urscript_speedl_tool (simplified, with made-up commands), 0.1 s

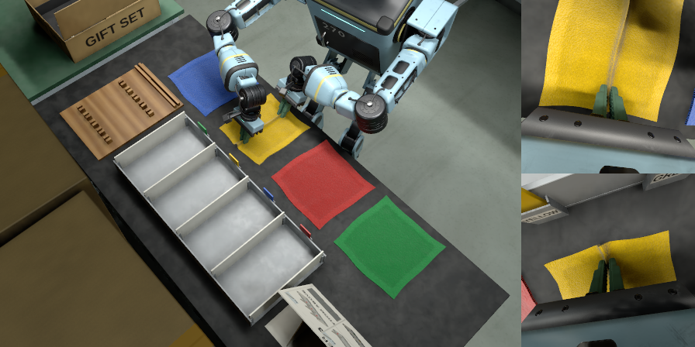R -61 1472 986, -16 98 -14, -64 1 77, 6. L 75 1471 1098, -32 91 -26, -64 -1 77, 7. Base. Camera 1479, 0 87 50, 100 0 0

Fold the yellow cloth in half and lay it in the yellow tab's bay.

right: speedl(in_tool([0.000, 0.000, 0.000, 0.00, 0.00, 0.00]), a=5)
right: rq_move(240)
left: speedl(in_tool([0.000, 0.000, 0.000, 0.00, 0.00, 0.00]), a=5)
left: rq_move(239)
set_base([0.000, 0.000, 0.00])
